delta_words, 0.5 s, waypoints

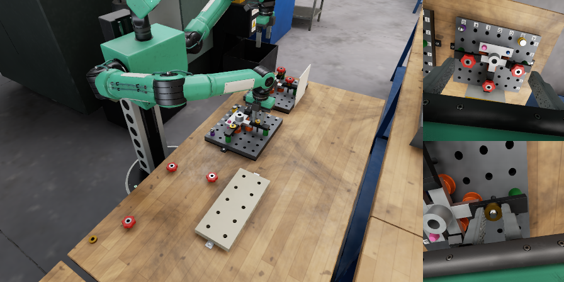R 174 732 923, 0 100 0, 84 0 -55, 24. L 232 538 1306, -1 100 0, 51 0 86, 110. Base. Camera 824, -3 67 74, 100 4 0

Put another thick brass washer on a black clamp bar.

R down 2 tipaway 0 open 11 L right 0 B500500500
